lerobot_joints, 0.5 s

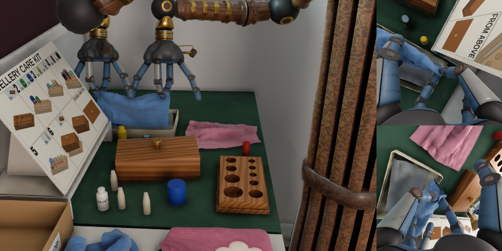R joints -2 47 -72 81 63 -90 -56, 495 252 142, -28 20 -94, -59 74 33, 0, tips 0 -12 174, 115 0 177, 0 8 173, -116 0 177. L joints 57 63 -95 86 62 -104 -20, 627 425 145, -27 21 -94, -57 75 33, 0, tips 0 10 177, 116 0 177, -1 -8 174, -127 0 172. Torso joints 505. Base. Camera -606 882 652, 75 -49 -44, -55 -83 -1
{"right_j1.pos": -1.5, "right_j2.pos": 47.4, "right_j3.pos": -71.9, "right_j4.pos": 81.2, "right_j5.pos": 63.4, "right_j6.pos": -90.3, "right_j7.pos": -55.8, "right_grip.pos": 0, "right_thumb_x.pos": 0.0, "right_thumb_y.pos": -11.7, "right_thumb_z.pos": 174.4, "right_index_x.pos": 115.2, "right_index_y.pos": 0.0, "right_index_z.pos": 176.9, "right_middle_x.pos": -0.1, "right_middle_y.pos": 7.5, "right_middle_z.pos": 172.7, "right_ring_x.pos": -115.5, "right_ring_y.pos": 0.1, "right_ring_z.pos": 176.8, "left_j1.pos": 56.5, "left_j2.pos": 63.2, "left_j3.pos": -94.9, "left_j4.pos": 86.0, "left_j5.pos": 61.5, "left_j6.pos": -103.7, "left_j7.pos": -20.0, "left_grip.pos": 0, "left_thumb_x.pos": 0.0, "left_thumb_y.pos": 10.0, "left_thumb_z.pos": 176.8, "left_index_x.pos": 115.9, "left_index_y.pos": -0.2, "left_index_z.pos": 177.1, "left_middle_x.pos": -0.5, "left_middle_y.pos": -8.5, "left_middle_z.pos": 174.0, "left_ring_x.pos": -127.0, "left_ring_y.pos": 0.0, "left_ring_z.pos": 172.4, "t1.pos": 504.5, "forward.pos": 0.0, "left.pos": 0.0, "turn_left.pos": 0.0}

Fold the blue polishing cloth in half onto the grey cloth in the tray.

{"right_j1.pos": -1.1, "right_j2.pos": 46.5, "right_j3.pos": -72.9, "right_j4.pos": 79.0, "right_j5.pos": 63.5, "right_j6.pos": -87.6, "right_j7.pos": -57.9, "right_grip.pos": 0, "right_thumb_x.pos": 0.0, "right_thumb_y.pos": -3.1, "right_thumb_z.pos": 169.0, "right_index_x.pos": 115.3, "right_index_y.pos": 0.0, "right_index_z.pos": 176.9, "right_middle_x.pos": -0.3, "right_middle_y.pos": -5.5, "right_middle_z.pos": 163.8, "right_ring_x.pos": -115.6, "right_ring_y.pos": 0.1, "right_ring_z.pos": 176.7, "left_j1.pos": 55.5, "left_j2.pos": 62.0, "left_j3.pos": -95.9, "left_j4.pos": 83.1, "left_j5.pos": 60.2, "left_j6.pos": -102.1, "left_j7.pos": -21.0, "left_grip.pos": 0, "left_thumb_x.pos": 0.0, "left_thumb_y.pos": -3.8, "left_thumb_z.pos": 168.0, "left_index_x.pos": 115.6, "left_index_y.pos": -0.3, "left_index_z.pos": 177.3, "left_middle_x.pos": -0.3, "left_middle_y.pos": 7.1, "left_middle_z.pos": 163.6, "left_ring_x.pos": -129.2, "left_ring_y.pos": 0.0, "left_ring_z.pos": 170.9, "t1.pos": 505.0, "forward.pos": 0.0, "left.pos": 0.0, "turn_left.pos": 0.0}
